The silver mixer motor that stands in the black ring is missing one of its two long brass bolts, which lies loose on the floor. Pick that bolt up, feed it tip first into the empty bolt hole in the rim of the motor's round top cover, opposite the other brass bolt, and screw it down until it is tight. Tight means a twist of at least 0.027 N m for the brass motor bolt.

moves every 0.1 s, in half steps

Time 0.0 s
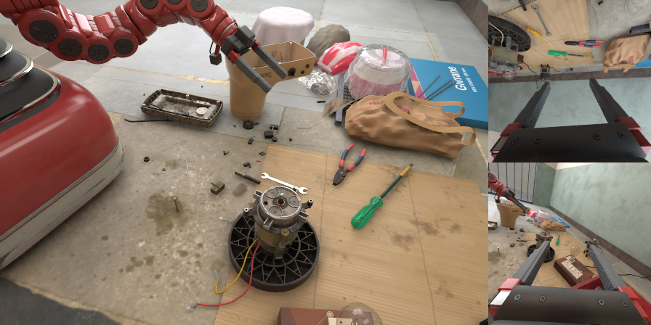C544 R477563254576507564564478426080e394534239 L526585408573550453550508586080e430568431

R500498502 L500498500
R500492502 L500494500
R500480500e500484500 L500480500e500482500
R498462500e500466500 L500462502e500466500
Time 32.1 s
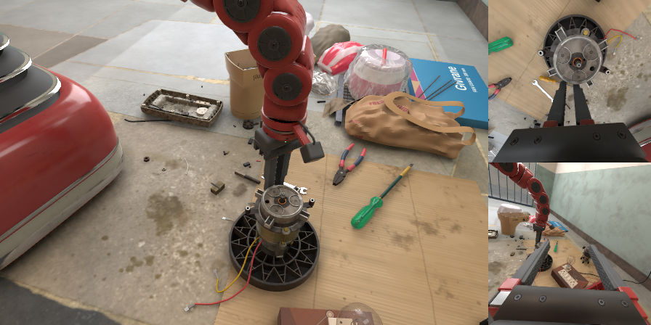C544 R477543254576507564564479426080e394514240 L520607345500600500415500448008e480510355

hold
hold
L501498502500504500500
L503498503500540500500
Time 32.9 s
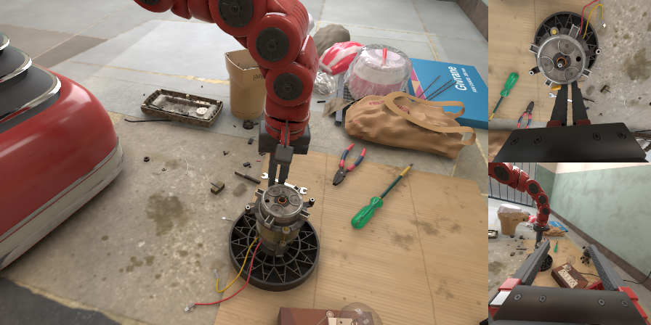C544 R478543254576507564564479426080e394514239 L522607346500600501401500515007e478518359

L500498498498562500510
L500498498498528500508
hold
hold
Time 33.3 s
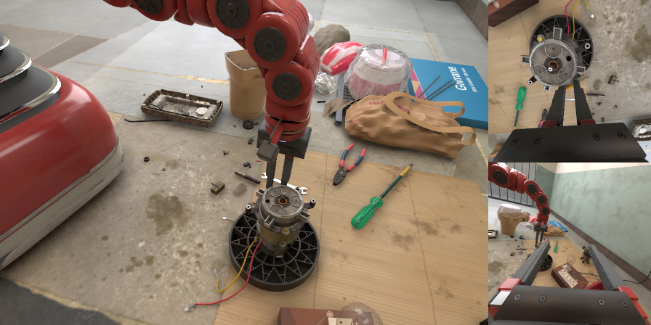C544 R477543254576507564564479426080e394514239 L522607345500600500406500533015e478522362

L500498500500496500500
L498496501500464500500
L496496501500420500500e502468476
L496496501500388500500
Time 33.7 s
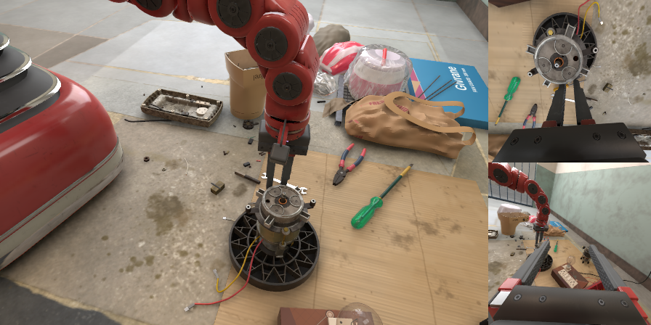C544 R477543254576507564564479426080e394514239 L522607346500600500400500503015e478520360

L492498498500376500500
L490498498500398500500
L492496498500434500485
L498496501500468500500
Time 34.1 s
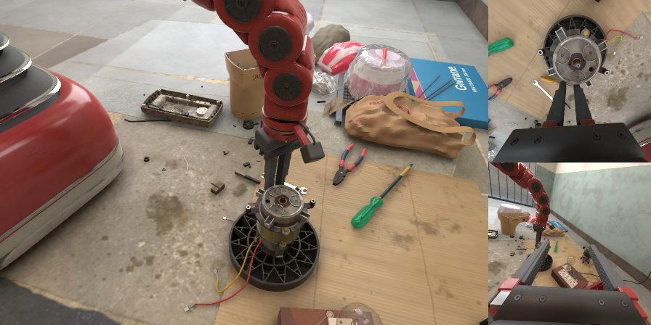C544 R477543254576507564564479426080e394514239 L520607345500600500414500448008e481510355

hold
hold
hold
L501498502500530500500
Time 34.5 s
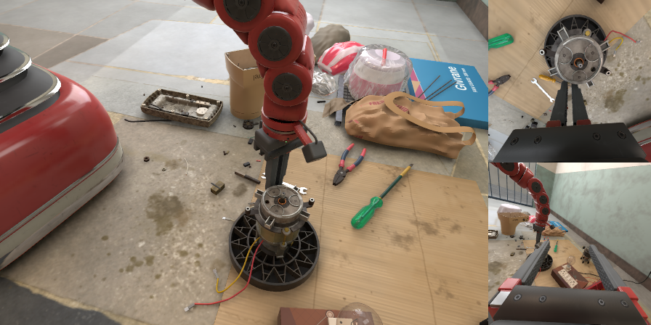C544 R477543254576507564564479426080e394514239 L520607345500600500415500447007e481510354

L503498503500576500500e491528512
L507498504500612498500
L506498501500628498500
L504498499500608500500
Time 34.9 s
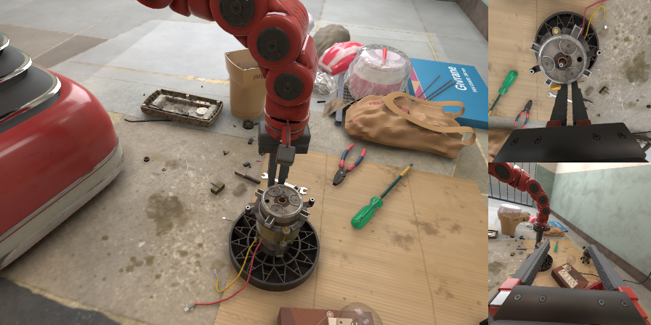C544 R478543254576507564564479426080e394513239 L522607346500600501401500511007e478516358

L502498499498570500510
L500498498498534500508
L500498498498512500500
hold
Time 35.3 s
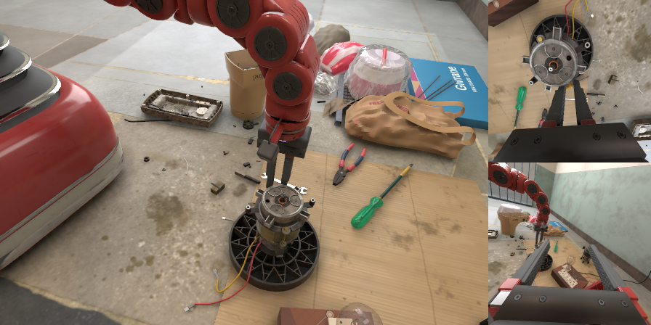C544 R477543254576507564564479426080e394513239 L522607346500600500406500533015e478521361

hold
hold
L498498500500456500500
L498498501500410500500
L496498501500380500500
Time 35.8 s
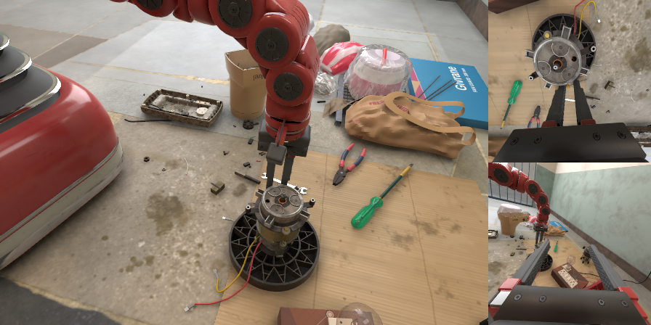C544 R477543254576507564564479426080e394513239 L522607345500600500400500510015e478519359

L493496502500378500500e514448470
L492496498500406500500
L496496501500442500485
L498496500500474500500
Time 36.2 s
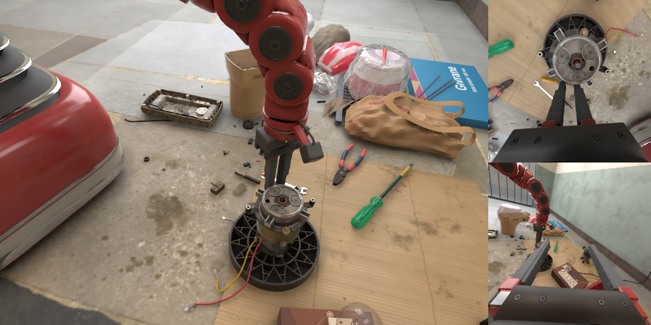C544 R477543254576507564564479426080e394514239 L521607345500600500413500450013e480511355

hold
hold
L500498502500502500500
L501498502500538500500
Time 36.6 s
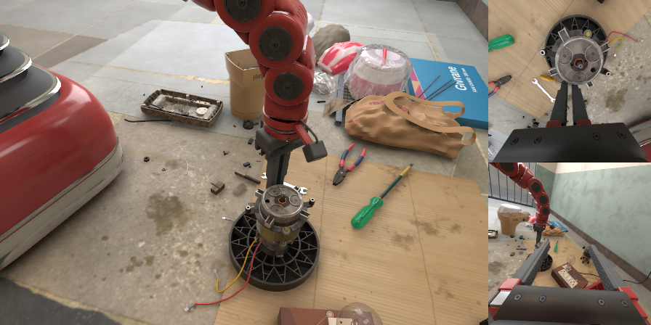C544 R477543254576507564564479426080e394514239 L521607345500600500415500447007e481510355

L503498503500584500500
L507498504500618500500e487558534
L508498502500628498500e488566538
L504498501499600498500
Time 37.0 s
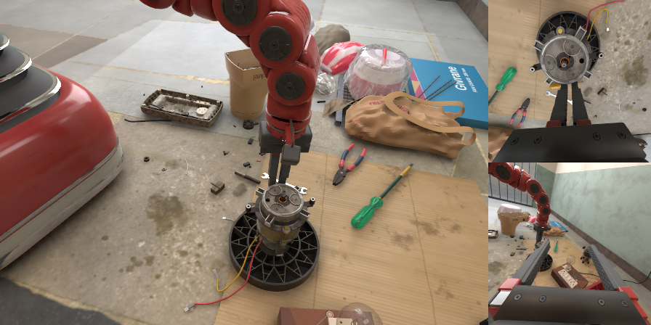C544 R477543254576507564564479426080e394514239 L522607346500600501400500506007e479518359

L500500498498562500510
L500498498498528500508
hold
hold
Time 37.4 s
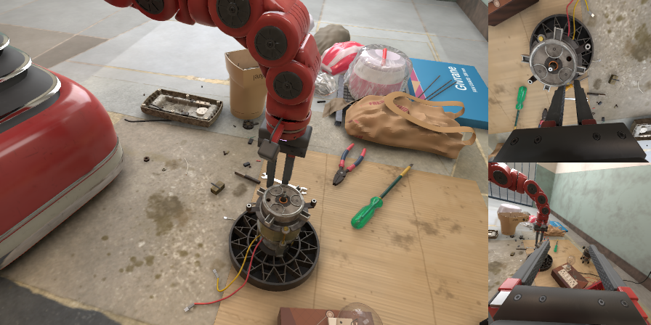C544 R477543254576507564564479426080e394514240 L522607346500600500406500534015e478522362

L498498500500498500500
L496498499500462500500
L496498499500416500500e505468474
L494498500500384500500
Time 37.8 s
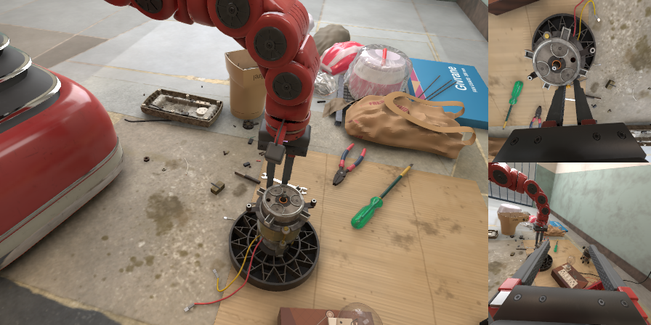C544 R477543254576507564564479426080e394514240 L522607346500600500401500513015e478520361

L492496500500376500500
L490498499500400502500
L495496497500436500485
L498496500500470500500
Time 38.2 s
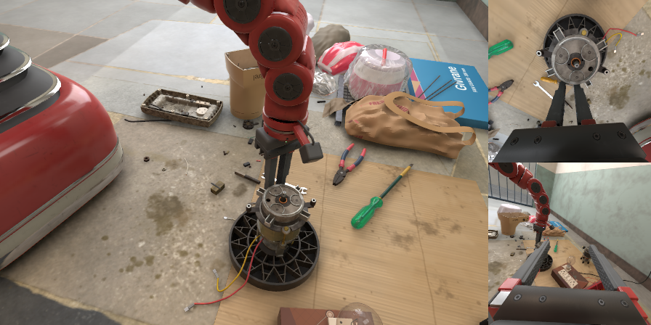C544 R477543254576507564564479426080e394514240 L521607345500600500413500451015e481511355

hold
hold
hold
L501498502500534500500
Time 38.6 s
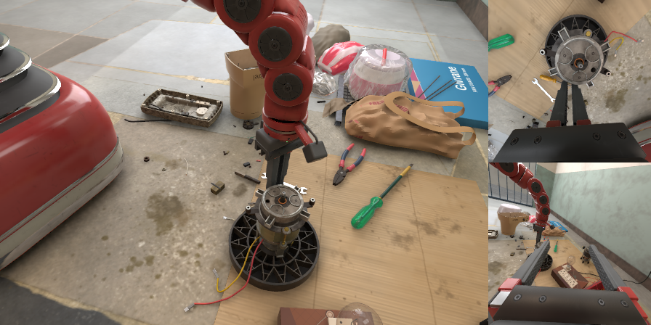C544 R477543254576507564564479426080e394514240 L521607345500600500415500447007e481510355

L503498503500580500500
L507498504500616500500
L508498502500628500500
L504498501498604500500
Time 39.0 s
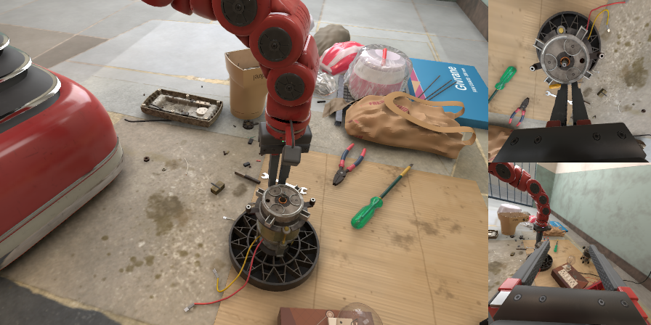C544 R477543254576507564564479426080e394514240 L522607346499600501400499504007e479517359

L502498499498566500510
L500498498498530500508
hold
L500498500498502500500
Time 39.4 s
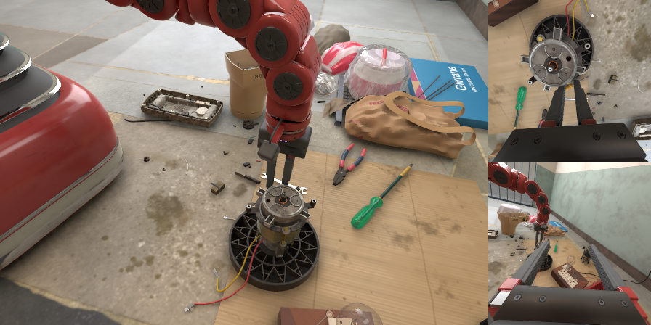C544 R477543254576507564564479426080e394514240 L522607346500600500406500534016e478521362

hold
hold
hold
hold
hold
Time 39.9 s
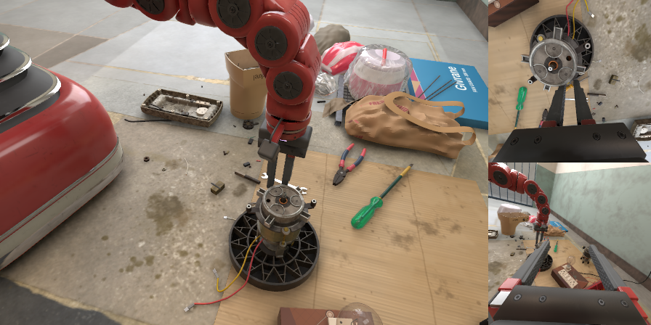C544 R477543254576507564564479426080e394514240 L522607346500600500406500534015e478522362

L500498500500456500500e505476481
L500498500500414500500
L499496498500384500500e516444461
L494496499500380500500
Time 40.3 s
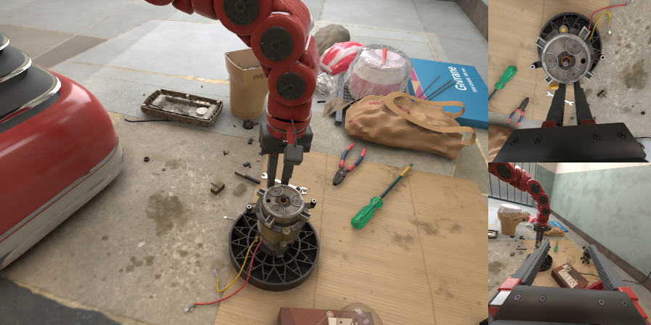C544 R477543254576507564564479426080e394514240 L522607346500600500402500482015e480516358

L494496499502408500500
L496496499500444500485
L500496500500476500500
hold
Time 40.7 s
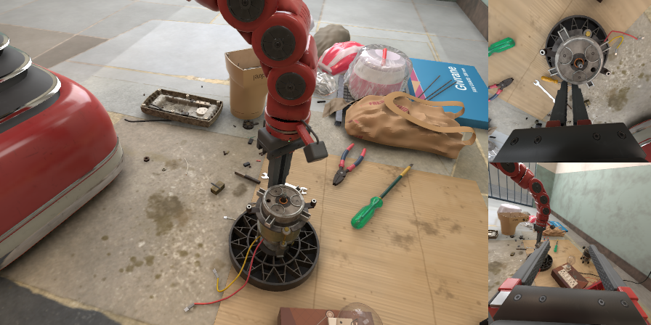C544 R477543254576507564564479426080e394514239 L522607345500600500414500450007e482510355

hold
L500498502500506500500
L501498502500544500500
L503498503500588500500
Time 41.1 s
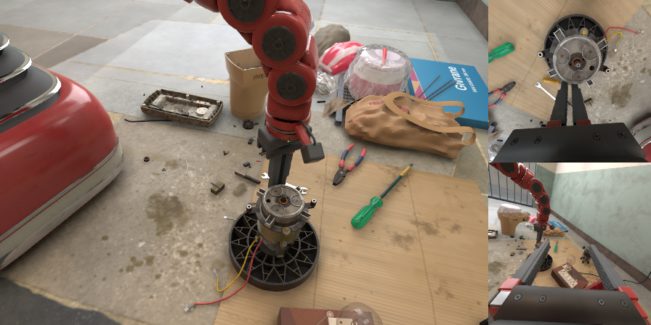C544 R477543254576507564564479426080e394514240 L522607345499600500407499463007e481511356

L505498503500620498500
L506498501500626498500
L504498499498596500500
L502498499498558500510
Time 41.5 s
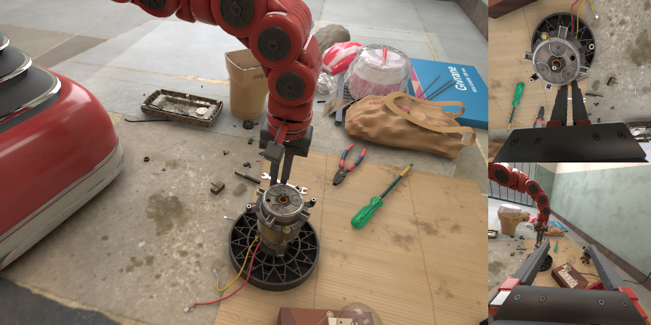C544 R477543254576507564564479426080e394514240 L523607346500600500405500530007e479520361

L502498499498526500508
hold
hold
L500498498500494500500
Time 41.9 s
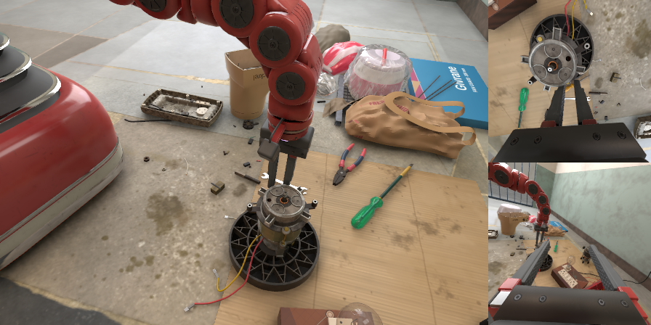C544 R477543254576507564564479426080e394514239 L523607346500600500407500537017e479521362

L498498500500456500500
L496496501500412500500
L493496502500382500500
L492498500500378500500
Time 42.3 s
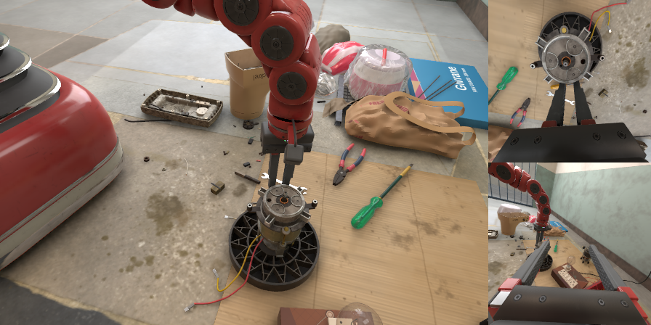C544 R477543254576507564564479426080e394514240 L522607346500600500401500484015e480517359

L490498498500404500500
L494496499500440500485
L498496500500474500500
hold
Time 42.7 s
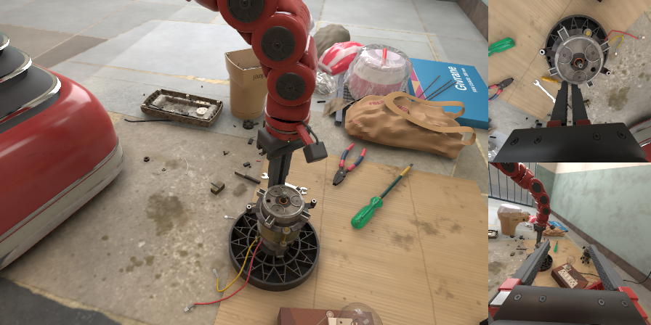C544 R477543254576507564564479426080e394514239 L522607345500600500413500450006e482510355

L500498502500498500500
L500498502500502500500
L501498502500538500500
L503498503500584500500
